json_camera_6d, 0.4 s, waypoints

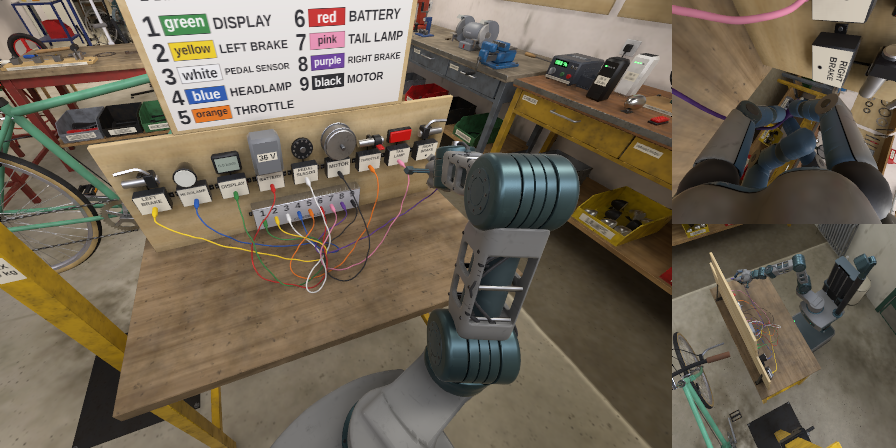R 332 -158 872, 30 -14 94, 70 -64 -32, 3, tips 0 -11 157, 22 0 158, 0 11 156, 23 0 98. Base. Head -27 43. Camera 671, 0 -73 -69
{"arm": {"position": [0.332, -0.158, 0.872], "rotation": [-0.648, -0.756, 0.090, 0.701, -0.639, -0.316], "gripper": 0.003, "thumb": [0.000, -0.011, 0.157], "index": [0.022, 0.000, 0.158], "middle": [0.000, 0.011, 0.156], "ring": [0.023, 0.000, 0.098]}, "base": [0.000, 0.000, 0.000], "head": [-0.479, 0.758]}

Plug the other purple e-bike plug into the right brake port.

{"arm": {"position": [0.327, -0.049, 0.821], "rotation": [-0.425, -0.852, 0.306, 0.891, -0.453, -0.022], "gripper": 0.000, "thumb": [0.000, -0.009, 0.156], "index": [0.022, 0.000, 0.158], "middle": [0.000, 0.008, 0.155], "ring": [0.023, 0.000, 0.098]}, "base": [0.000, 0.000, 0.000], "head": [-0.476, 0.757]}
